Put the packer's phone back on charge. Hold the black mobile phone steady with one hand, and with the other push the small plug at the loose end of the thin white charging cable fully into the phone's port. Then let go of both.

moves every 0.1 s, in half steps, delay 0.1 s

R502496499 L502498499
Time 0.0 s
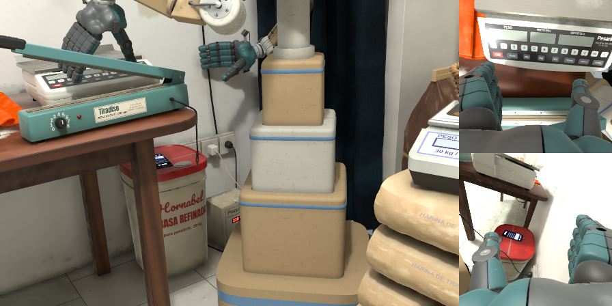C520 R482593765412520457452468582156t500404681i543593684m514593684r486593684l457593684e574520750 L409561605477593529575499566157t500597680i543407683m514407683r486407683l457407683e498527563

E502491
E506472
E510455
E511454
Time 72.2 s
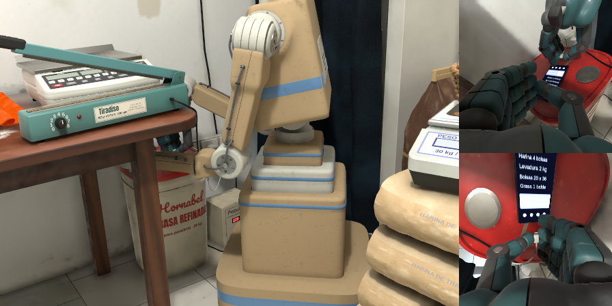C520 R439667726476596516421471553006t500484680i543516683m514516683r486516683l457516683e530635705 L415656686494528596593538495000t500511677i543492683m514492683r486492683l457492683e498632597

Lt500490495i500506497m500503498r500503498l500506497
L502496499500502500500t500477487i500512495m500509495r500509495l500512495
Lt500470482i500515493m500513493r500513493l500515493
Lt500476486i500512495m500510495r500510495l500512495
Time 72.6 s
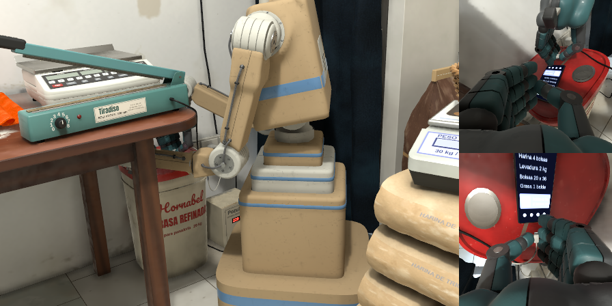C520 R439667726476596516421471553006t500484680i543516683m514516683r486516683l457516683e530635706 L416656686497530595592537491000t500508676i543494682m514494682r486494682l457494682e496632598

L502498499t500482491i500509497m500506497r500506497l500509497
Lt500488494i500507498m500504498r500504498l500507498
Rt500502499i500499500m500499500r500499500l500499500 L502500499t500493496i500505498m500501499r500501499l500505498
Rt500501500i500501500m500501500r500501500l500501500 L500504500t500498499i500503500m500499500r500499500l500503500
Rt500499500 L500508503t500503501i500501500m500497501r500497501l500501500
R502496499t500498500i500502500m500502500r500502500l500502500 L500510503t500507503i500499501m500494502r500494502l500499501
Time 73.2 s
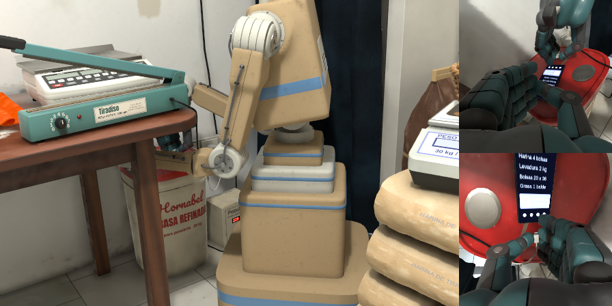C520 R439667726476596516421471553007t500484680i543516684m514516684r486516684l457516684e530635706 L416657686497530595592537491000t500508676i543493682m514493682r486493682l457493682e496632598

Rt500497500i500502500m500502500r500502500l500502500 L500510503
R502494499t500497500i500503500m500503500r500503500l500503500 L498510501
Rt500494500i500503500m500504500r500504500l500503500 L500506500t500499500i500502499m500499500r500499500l500502499
Rm500503500r500503500 L502502499t500491496i500506498m500503498r500503498l500506498
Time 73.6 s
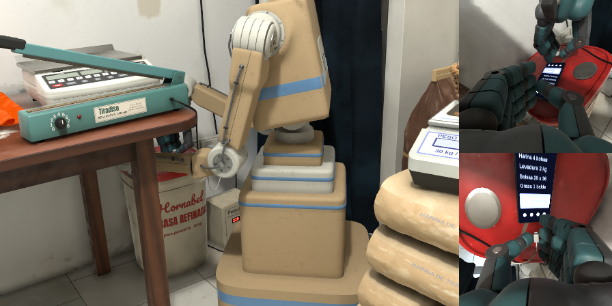C520 R439667726476596516421471553011t500482680i543519684m514519684r486519684l457519684e530635706 L415660687497529596592537491000t500513678i543491683m514491683r486491683l457491683e495632598

Rt500495501i500502500l500502500 L503502500t500484493i500509497m500506497r500506497l500509497
hold
Lt500490496i500505498l500505498
Lt500496499i500502500m500501500r500501500l500502500
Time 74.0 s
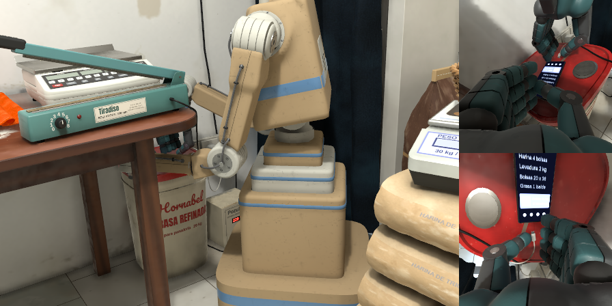C520 R439666726476596516421471553019t500477680i543521684m514521684r486521684l457521684e530635706 L415661687497530595592537491000t500509676i543494682m514494682r486494682l457494682e495632598

Rt500499500 Lt500501502i500500501m500498501r500498501l500500501
Lt500504502i500499501m500496501r500496501l500499501
hold
L500496497
Lm500499500r500499500
Lt500495498i500504499m500502499r500502499l500504499
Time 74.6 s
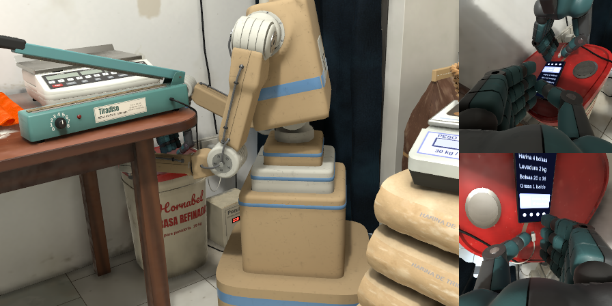C520 R439666726476596516421471553020t500476681i543522684m514522684r486522684l457522684e530635706 L415661687497530595592537491000t500512678i543491683m514491683r486491683l457491683e495632598

L502496499t500488495i500506498m500505498r500505498l500506498
Lt500485493i500507497m500506497r500506497l500507497
Lt500489496i500505498m500504498r500504498l500505498
R502486499 Lt500496498i500502499m500501499r500501499l500502499
R502476499t500498500i500502500m500502500r500502500l500502500 Lt500502501i500500501m500498500r500498500l500500501
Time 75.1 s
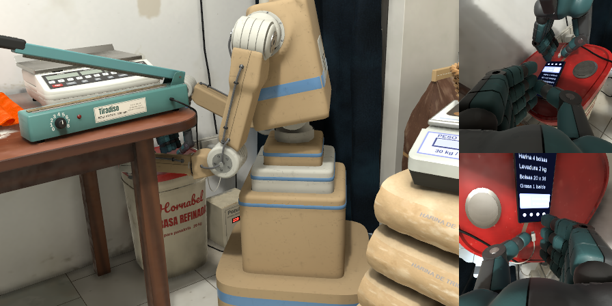C520 R439666726476596516421471553020t500476681i543522684m514522684r486522684l457522684e530635706 L415661687497530595592537491000t500508677i543493682m514493682r486493682l457493682e495632598

R500472500501490502500 L502498499t500503502i500499501m500498501r500498501l500499501
R499476498501480502500t500497500 Lm500498501r500498501
R500484497498472501500t500497500i500502500m500502500r500502500l500502500 L503500500t500502501
R500490497500466503500 Lm500499500r500499500
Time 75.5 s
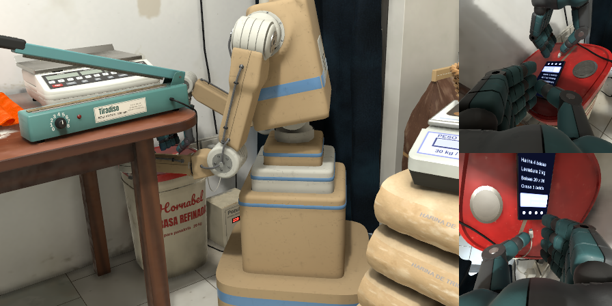C520 R439662726474595515417470547023t500474681i543523684m514523684r486523684l457523684e529634707 L415661687497530595592537491000t500511679i543492683m514492683r486492683l457492683e495632598

R500496500500464503500t500496500i500504500m500504500r500504500l500504500 Lt500495498i500503499m500502499r500502499l500503499
R500496500500464503500t500498500i500502500m500502500r500502500l500502500 L500498500t500488494i500506497m500505497r500505497l500506497
R499494498500464503500t500496500i500504500m500504500r500504500l500504500 L500500500t500485493i500507497m500506497r500506497l500507497
R499494498500464503500t500498500i500501500m500501500r500501500l500501500 L502500499t500492496i500504498m500503498r500503498l500504498
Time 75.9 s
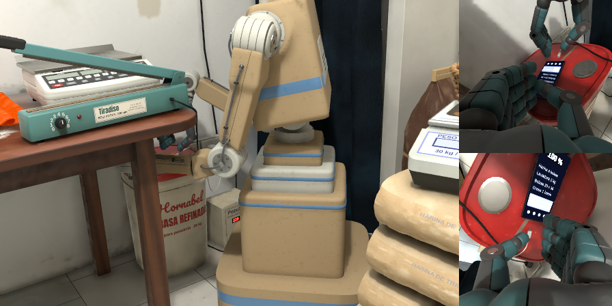C520 R439661726469595507408468524029t500471681i543526684m514526684r486526684l457526684e532634715 L415662687497530595592537491000t500510678i543492683m514492683r486492683l457493683e495632598

R499494498500464503500t500495500i500504500m500504500r500504500l500504500 Lt500498500i500501500m500501500r500501500l500501500
R499494498498464501500t500498500i500501500m500501500r500501500l500501500 L502498499t500503502i500499501m500498501r500498501l500499501
R499494498498464501500t500495500i500505500m500505500r500505500l500505500
R499494498500464503500t500498500i500501500m500501500r500501500l500501500
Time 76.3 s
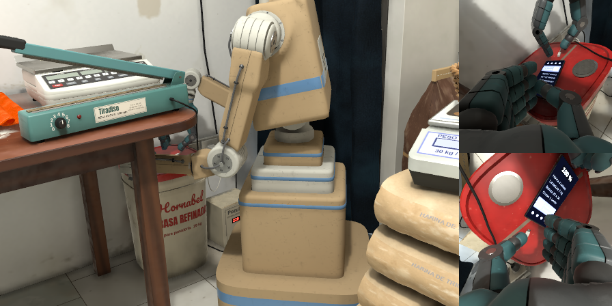C520 R438660725467594498406467498035t500468681i543529684m514529684r486529684l457529684e534633724 L416662687497530595592537491000t500509678i543492683m514492683r486492683l457492683e495632598

R499494498498464504500t500495500i500505500m500505500r500505500l500505500 L503498500
R499496498498464504500t500498500i500501500m500501500r500501500l500501500 Lt500501500
R497496500500464503500t500495500i500505500m500505500r500505500l500505500 L502498499
R497494500500464503500t500499500i500501500m500501500r500501500l500501500
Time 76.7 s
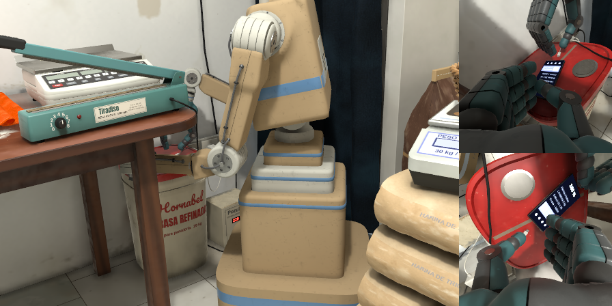C520 R438660725466593488411464472042t500465681i543532684m514532684r486532684l457532684e535630734 L416663688497530595592537491000t500510679i543492684m514492684r486492684l457492684e495632598

R499492498500464503500t500494500i500505500m500505500r500505500l500505500
R499494498500464503500t500498500i500501500m500501500r500501500l500501500 Lm500500499r500500499
R496494498500464503500t500494499i500506499m500506499r500506499l500506499 Lt500499501m500501500r500501500
R497494500500466503500 Lt500497499i500502499m500502499r500502499l500502499
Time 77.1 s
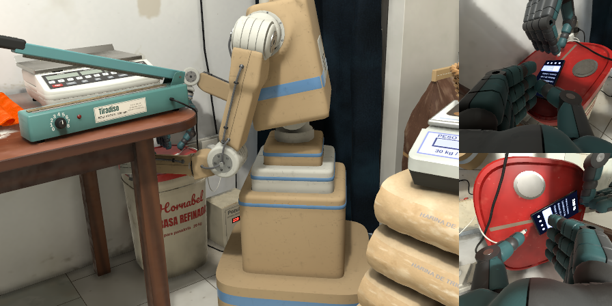C520 R437659725469593479423462449049t500462681i543536684m514536684r486536684l457536684e534627741 L416663687497530595592537491000t500511679i543492683m514492683r486492683l457492683e495632598

R499496498498468501500 Lt500499501i500501500m500501500r500501500l500501500
R499498498500470500500 Lt500499500
R499504498500476500500
R502508499500482500500t500499500
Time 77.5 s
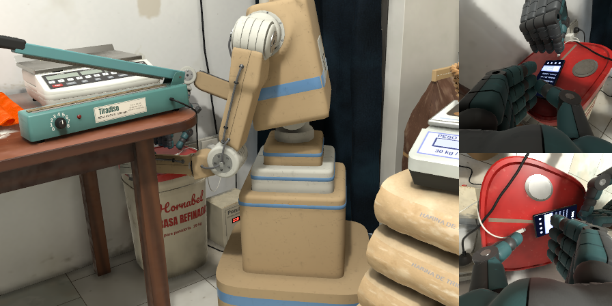C520 R437659724474592471438461431057t500458680i543540683m514540683r486540683l457540683e531625746 L416663688497530595592537491000t500510680i543492684m514492684r486492684l457492684e495632598

R502508499500486500500
R500506497500490500500
hold
hold
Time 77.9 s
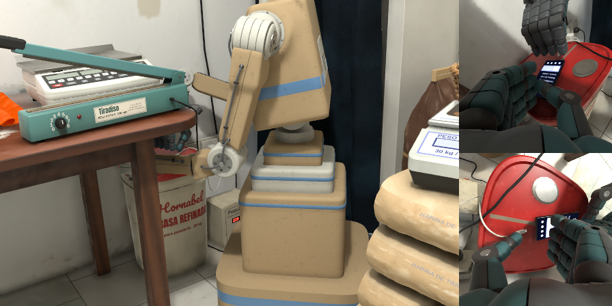C520 R437662724478592468447461425057t500457680i543540683m514540683r486540683l457540683e529625746 L416663687497530595592537491000t500510680i543492684m514492684r486492684l457492684e495632598

hold
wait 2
R499498496
R497498492
R496498491
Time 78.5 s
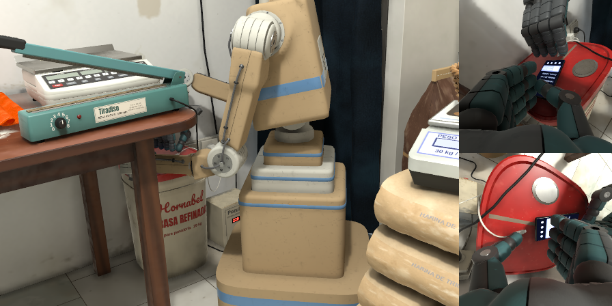C520 R436662724478592468447461425057t500457680i543540683m514540683r486540683l457540683e529625746 L416663687497530595592537491000t500510680i543492684m514492684r486492684l457492684e495632598

R497498490
R498500491
R500500493
hold
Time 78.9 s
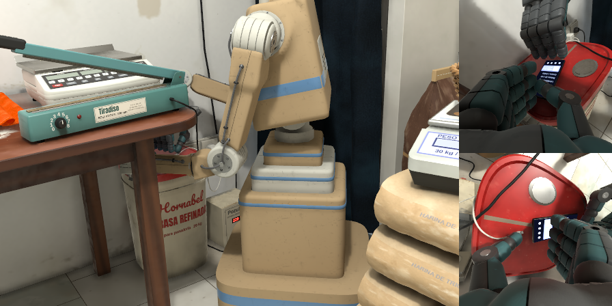C520 R435662722478592468447461425057t500457680i543540683m514540683r486540683l457540683e528626743 L416663687497530595592537491000t500510680i543492684m514492684r486492684l457492684e495632598

R500498497
hold
R500500500
hold
R502496499
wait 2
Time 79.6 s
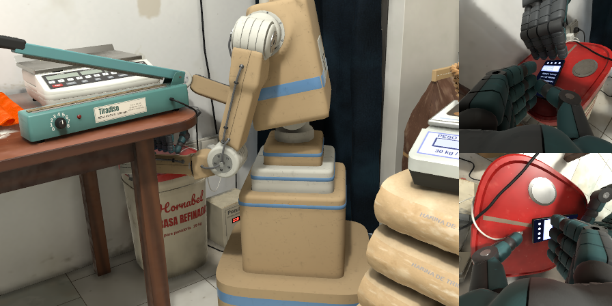C520 R435663722478592468447461425057t500457680i543540683m514540683r486540683l457540683e528626743 L416663687497530595592537491000t500510680i543492684m514492684r486492684l457492684e495632598

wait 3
R503496500
R504494502501498502500
R506494505
R509496508 L502498499
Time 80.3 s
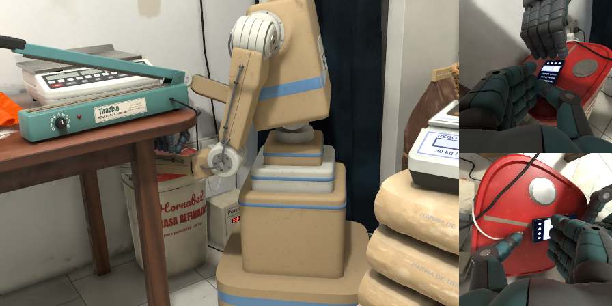C520 R436663722478592468447461424057t500457680i543540683m514540683r486540683l457540683e528626743 L416663687497530595592537491000t500510680i543492684m514492684r486492684l457492684e495632598

R510498510
R509500508
hold
R502500499
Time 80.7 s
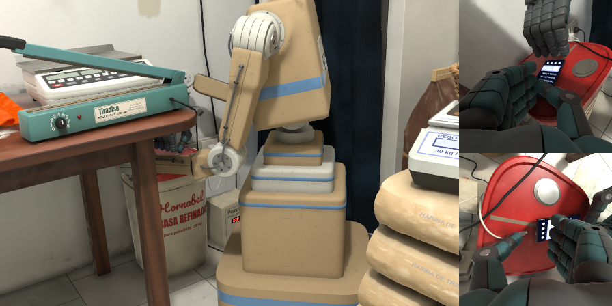C520 R438663724478592468448461424057t500457680i543540683m514540683r486540683l457540683e531625745 L416663688497530595592537491000t500510680i543492684m514492684r486492684l457492684e495632598

R499498496
R497498492 L502498499
R495496494
R495496494
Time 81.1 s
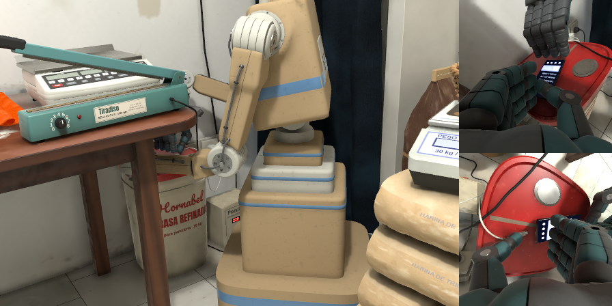C520 R437663723478592468448461424057t500457680i543540683m514540683r486540683l457540683e530626745 L416663687497530595592537491000t500510680i543492684m514492684r486492684l457492684e495632598

R495496494
R495496494
hold
R500496497
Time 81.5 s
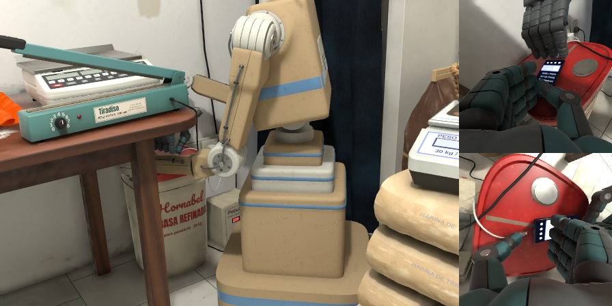C520 R436663722478592468448461424057t500457680i543540683m514540683r486540683l457540683e529626743 L416663688497530595592537491000t500510680i543492684m514492684r486492684l457492684e495632598

hold
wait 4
R502496499
hold
hold
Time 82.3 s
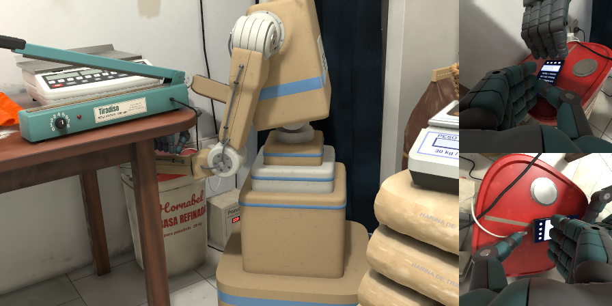C520 R436663722478592468448461424057t500457680i543540683m514540683r486540683l457540683e529626743 L416663688497530595592537491000t500510680i543492684m514492684r486492684l457492684e495632598

R499496496 L502498499
R497496492
R497496492
R497496492 L500498497
R497496492
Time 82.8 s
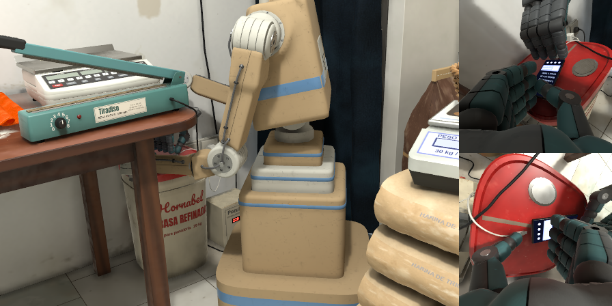C520 R435663721478592468448461424057t500457680i543540683m514540683r486540683l457540683e528626742 L416663687497530595592537491000t500510680i543492684m514492684r486492684l457492684e495632598

R497498492 L500498500
hold
hold
hold
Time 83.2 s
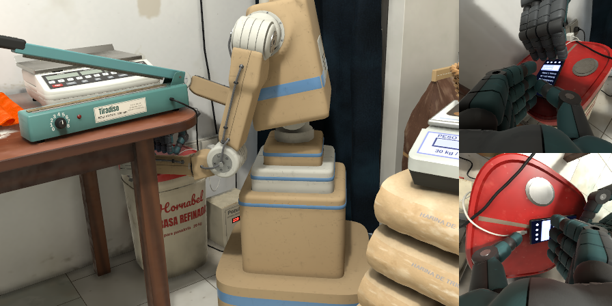C520 R434663720478592468448461424057t500457680i543540683m514540683r486540683l457540683e527627740 L416664688497530595592537491000t500510680i543492684m514492684r486492684l457492684e495632598

R503494500
R504492502
R507494500
R509496498
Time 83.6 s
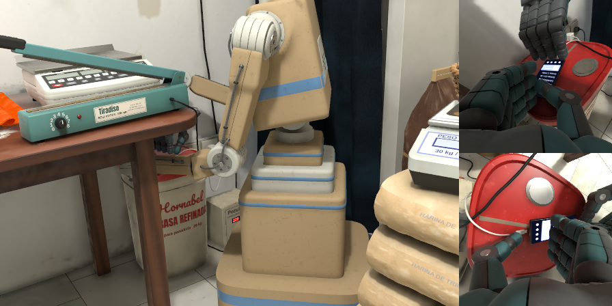C520 R435663720477592468448461424057t500457680i543540683m514540683r486540683l457540683e527627741 L416664688497530595592537491000t500510680i543492684m514492684r486492684l457492684e495632598

R508500497
hold
R502500499
R497500500
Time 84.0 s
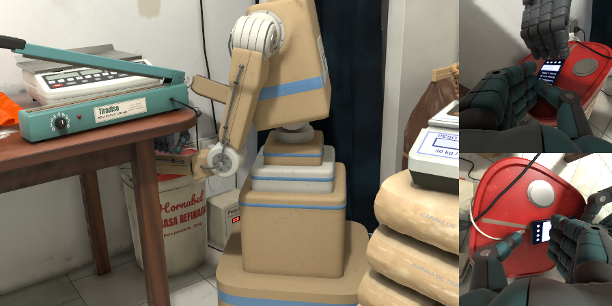C520 R436663720477592468448461424057t500457680i543540683m514540683r486540683l457540683e529627741 L416663688497530595592537491000t500510680i543492684m514492684r486492684l457492684e495632598

hold
R497500500t500499501
R496500498
R496498495t500498501
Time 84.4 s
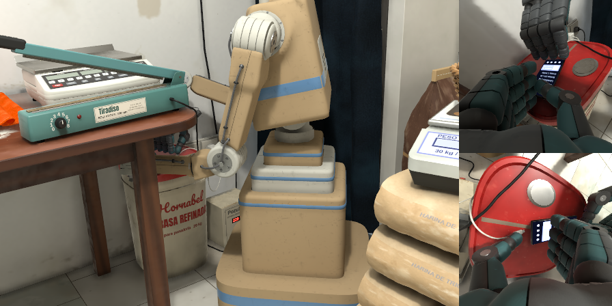C520 R436663720478592468448461424057t500458680i543540683m514540683r486540683l457540683e528627741 L416664688497530595592537491000t500510680i543492684m514492684r486492684l457492684e495632598

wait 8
Rt500498500
hold
hold
R504500502
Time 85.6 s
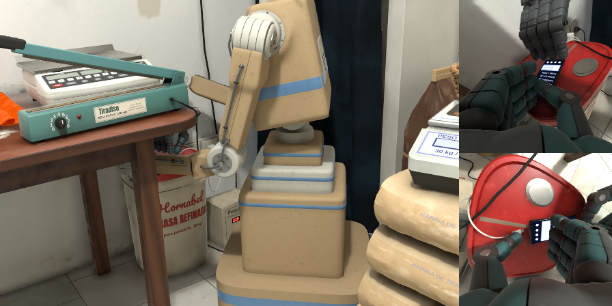C520 R435663720478592469448462424058t500457680i543540683m514540683r486540683l457540683e527627740 L416664688497530595592537491000t500510680i543492684m514492684r486492684l457492684e495632598

R506498505
R509498506
R509498506
R509500506
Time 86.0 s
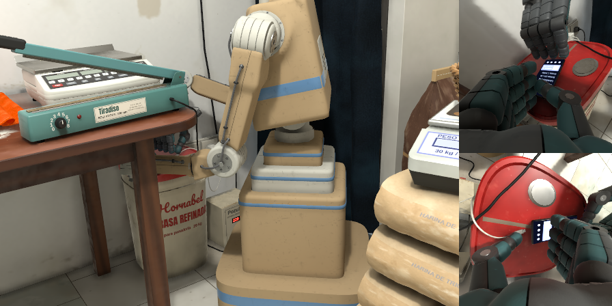C520 R436663721478592468448461424057t500457680i543540683m514540683r486540683l457540683e528627742 L416664688497530595592537491000t500510680i543492684m514492684r486492684l457492684e495632598

R508500504
R505500504
R503498500t500499500
Rt500500501
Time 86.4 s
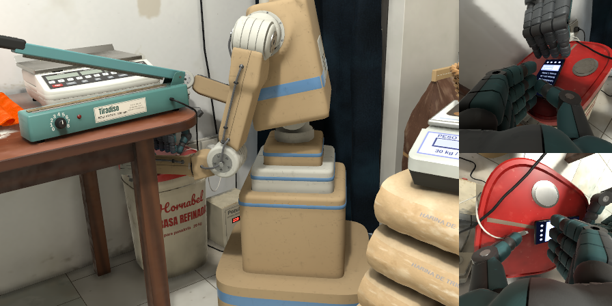C520 R437663722478592468448461424058t500456680i543540683m514540683r486540683l457540683e530626743 L416664688497530595592537491000t500510680i543492684m514492684r486492684l457492684e495632598

Rt500501500
hold
hold
hold
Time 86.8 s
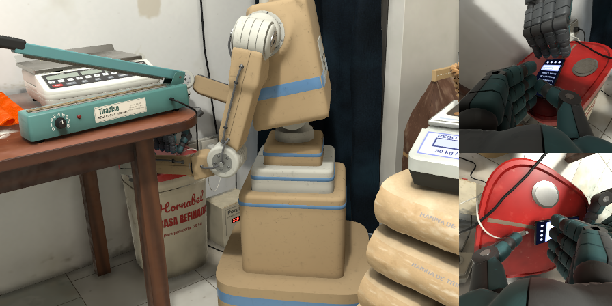C520 R437663722478592468448461424058t500457680i543540683m514540683r486540683l457540683e530626743 L416664688497530595592537491000t500510680i543492684m514492684r486492684l457492684e495632598

hold
hold
hold
R497496500
R496498501
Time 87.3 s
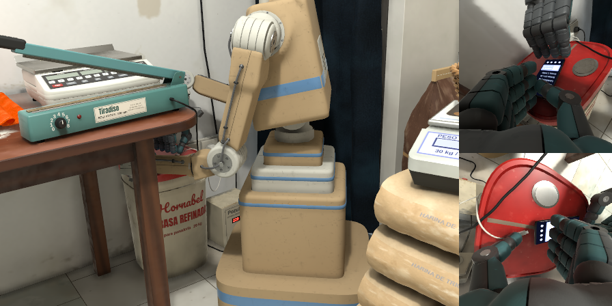C520 R437663722478592468448461424058t500457680i543540683m514540683r486540683l457540683e530626743 L416664688497530595592537491000t500510680i543492684m514492684r486492684l457492684e495632598

R494498502
R496496501
R494496499
R494496499
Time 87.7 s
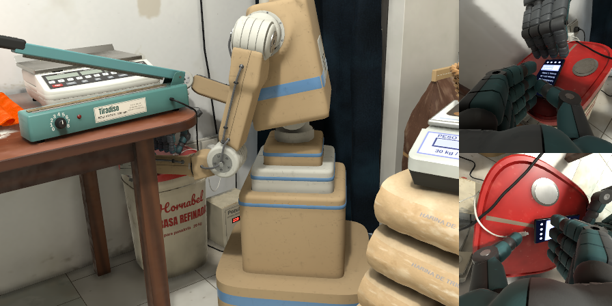C520 R436663723478592468448461424058t500457680i543540683m514540683r486540683l457540683e529626743 L416664688497530595592537491000t500510680i543492684m514492684r486492684l457492684e495632598

R495496496
R497496492
hold
hold
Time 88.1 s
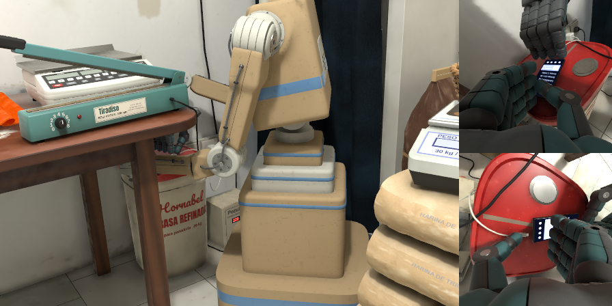C520 R435663722478592468448461424058t500457680i543540683m514540683r486540683l457540683e528626742 L416664688497530595592537491000t500510680i543492684m514492684r486492684l457492684e495632598

hold
hold
R499496496
R498496491
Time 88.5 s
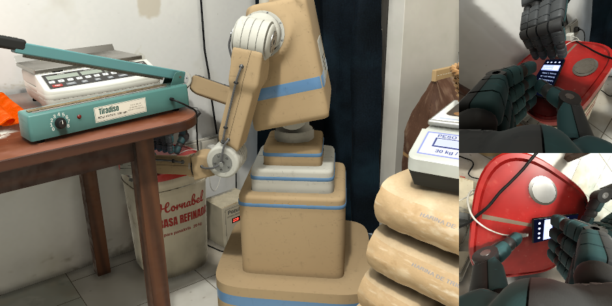C520 R435663722478592468448461424058t500457680i543540683m514540683r486540683l457540683e528626742 L416664688497530595592537491000t500510680i543492684m514492684r486492684l457492684e495632598

R497496490
R497496492
R499496496
hold
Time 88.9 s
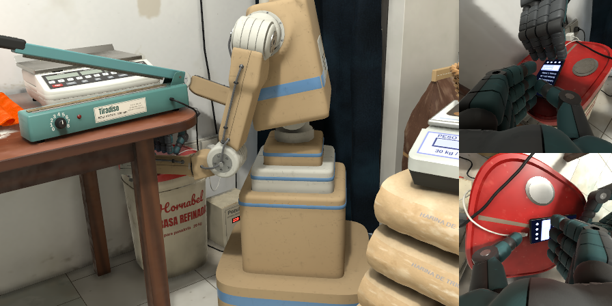C520 R434663720478592468448461424058t500457680i543540683m514540683r486540683l457540683e527627741 L416664688497530595592537491000t500510680i543492684m514492684r486492684l457492684e495632598

hold
hold
R499496496
R498496494
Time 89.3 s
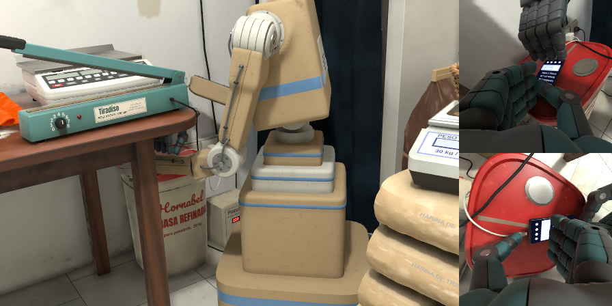C520 R434663720478592468448461424058t500457680i543540683m514540683r486540683l457540683e527627740 L416664688497530595592537491000t500510680i543492684m514492684r486492684l457492684e495632598

R498496494
hold
hold
hold
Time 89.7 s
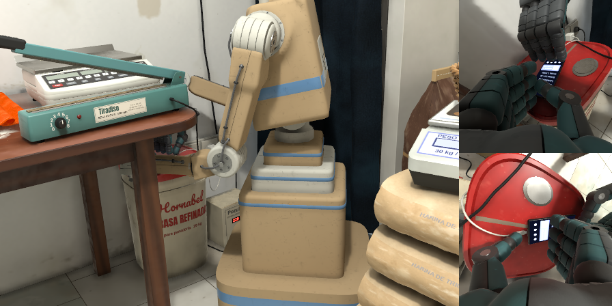C520 R434663719478592468448461424058t500457680i543540683m514540683r486540683l457540683e526627739 L416664688497530595592537491000t500510680i543492684m514492684r486492684l457492684e495632598

hold
hold
R500498500
hold
R500496500
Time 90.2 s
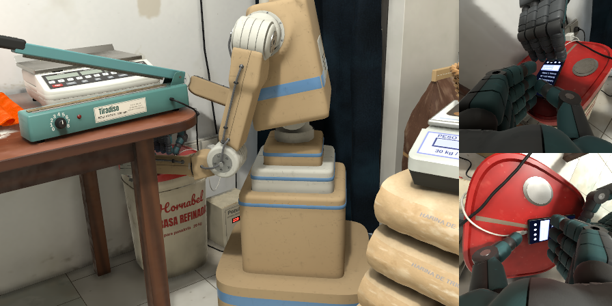C520 R434663719478592468448461424058t500457680i543540683m514540683r486540683l457540683e526627739 L416664688497530595592537491000t500510680i543492684m514492684r486492684l457492684e495632598

hold
hold
hold
R500496497
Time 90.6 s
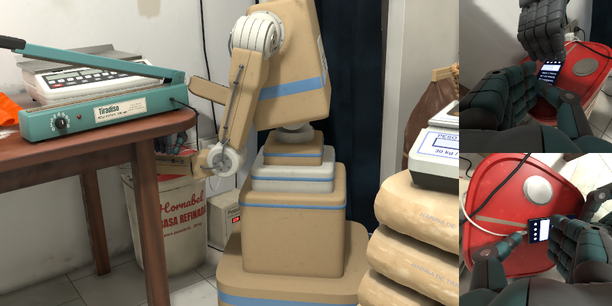C520 R433663720478592468448461424058t500457680i543540683m514540683r486540683l457540683e526627740 L416664688497530595592537491000t500510680i543492684m514492684r486492684l457492684e495632598

R499496496
R495496494
R495496494
hold
